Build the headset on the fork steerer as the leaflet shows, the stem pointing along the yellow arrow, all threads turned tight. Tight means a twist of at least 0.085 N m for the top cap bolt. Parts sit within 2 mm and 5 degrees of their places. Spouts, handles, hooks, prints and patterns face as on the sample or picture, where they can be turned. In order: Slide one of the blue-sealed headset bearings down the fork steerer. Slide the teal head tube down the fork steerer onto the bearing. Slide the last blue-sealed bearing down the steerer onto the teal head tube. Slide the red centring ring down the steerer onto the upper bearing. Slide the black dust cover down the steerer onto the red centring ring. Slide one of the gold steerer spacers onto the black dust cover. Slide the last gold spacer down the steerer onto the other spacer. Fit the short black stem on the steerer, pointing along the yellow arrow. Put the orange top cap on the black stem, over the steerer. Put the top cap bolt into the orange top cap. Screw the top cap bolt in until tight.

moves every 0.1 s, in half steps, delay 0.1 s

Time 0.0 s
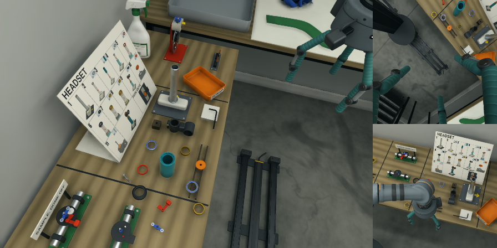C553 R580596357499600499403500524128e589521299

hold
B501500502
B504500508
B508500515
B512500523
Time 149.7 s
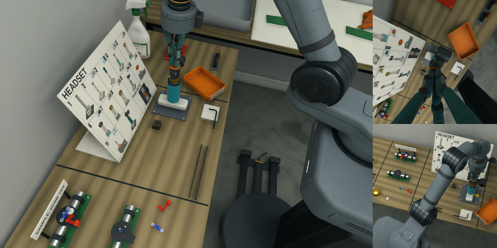C553 R498638421500600499558501582007e537535388

R500500500500500500508
hold
R500500500
R500500500500494500500
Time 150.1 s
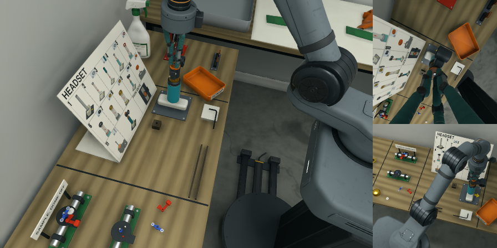C553 R498638421500600499558501582015e537535388

R500500500500456500500
R500500500500414500500
R500500500500396500500
R500500500500394500500e511502512
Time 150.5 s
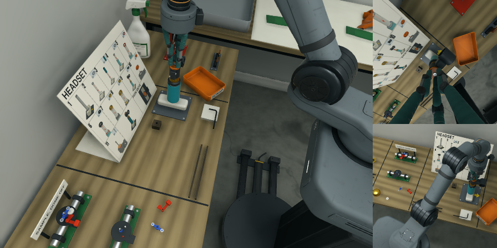C553 R498638421500600499518501598015e537535389

R500500500500392500500
R501498502500392500500
R500500500500394500500
R499502498500400500500
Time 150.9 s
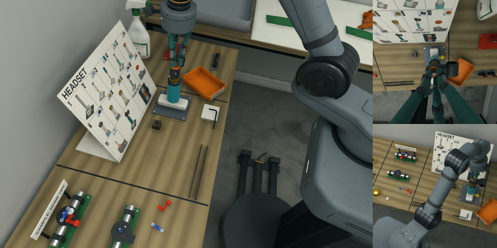C553 R498638421501600500440501580015e539535390

R500502500500438500500
hold
hold
R500500500500500500500
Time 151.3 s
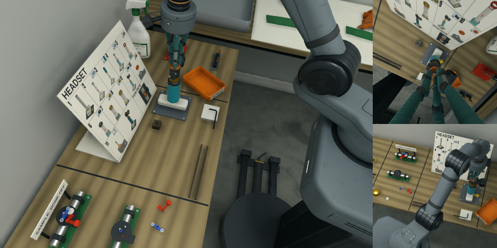C553 R498638421500600500415500553015e539535391

hold
R500500500500500500484
hold
hold
hold
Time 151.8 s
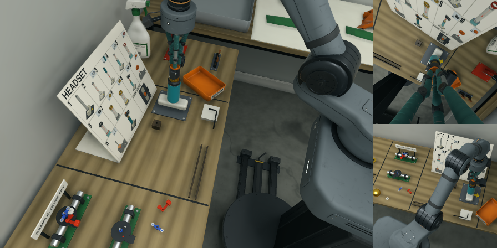C553 R498638421500600500415501552010e539535391

hold
hold
R500500500500508500500
R500500500500546500500
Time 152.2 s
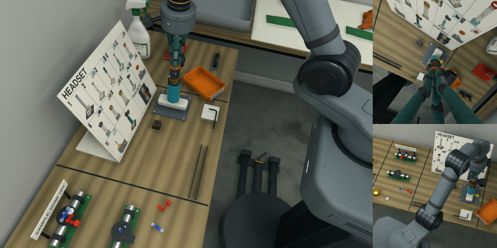C553 R498638421500600500415501553009e539535391

R500500500500586500500
R500500500500604500500
R500500500500608500500
R500500500500610500500
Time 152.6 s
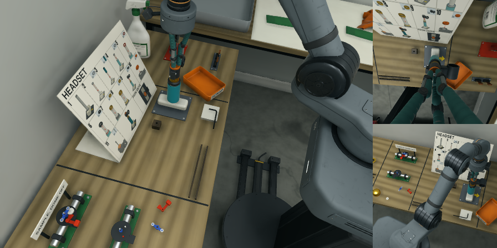C553 R498638420501600499462501593008e538535389

R500500500500604500500
R500500500500566500500
hold
R500500500500504500500
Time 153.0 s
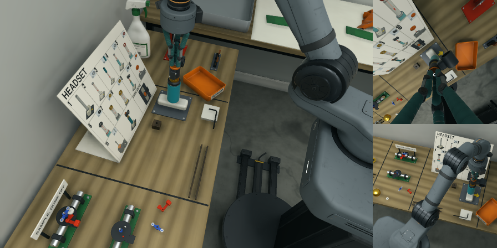C553 R498638421501600499519501598008e537535389

hold
R500500500500508500500
R500500500500546500500
R500500500500578500500
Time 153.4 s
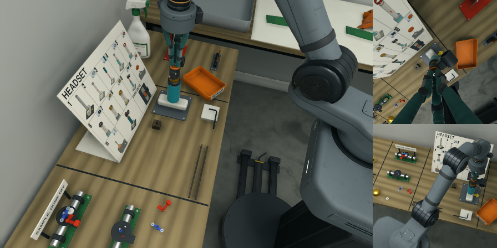C553 R498638421501600499528501596008e537535388

R500500500500558500500
R500500500500522500500
hold
hold
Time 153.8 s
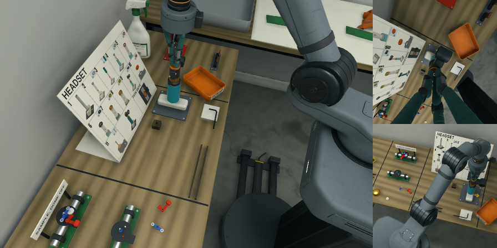C553 R498638421500600499558501582008e537535388

R500500500500500500522
hold
hold
hold
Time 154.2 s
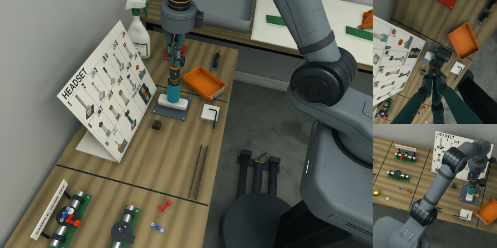C553 R498638421500600499558501582015e537535388

hold
hold
R500496500
R500478500
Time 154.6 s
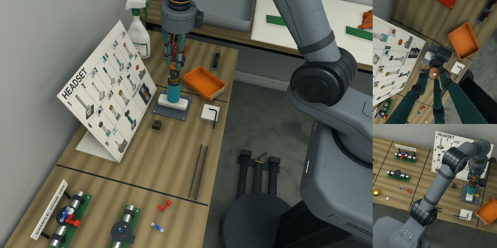C553 R498638420500600499558501581030e537535388

R500456500
R500442500
R500436500
R500446500
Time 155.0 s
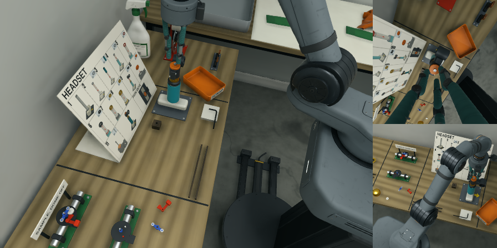C553 R498628420500600499558501581030e540531385

R500462500
R500480500
hold
hold
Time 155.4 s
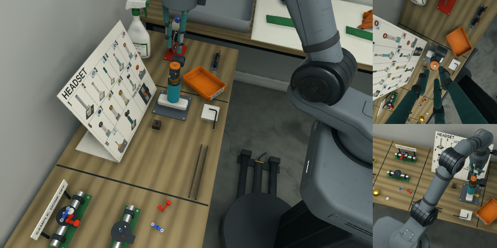C553 R498621421500600499558501582030e541530384

hold
hold
hold
hold
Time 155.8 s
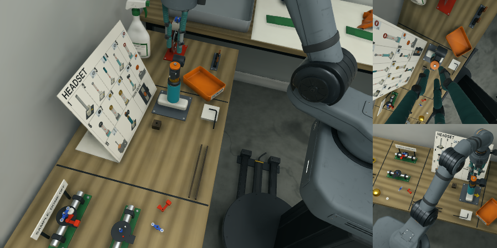C553 R498621421500600499558501582030e541530384

hold
hold
hold
hold
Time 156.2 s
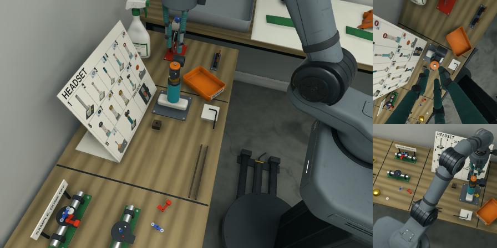C553 R498621420500600499558501582030e541530384

done
